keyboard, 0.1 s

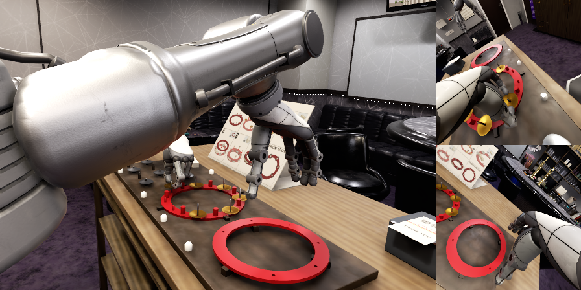R 103 185 508, 0 100 0, 80 0 59, 104, tips 9 -10 133, 25 112 135, 7 113 135, -11 113 131. L -118 329 857, -12 99 -7, -52 0 86, 18, tips 16 -26 122, 18 -74 123, 7 -48 68, -11 -46 61. Camera 376, 1 24 97, 100 -3 0

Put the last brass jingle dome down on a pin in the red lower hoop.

L> f2 x15
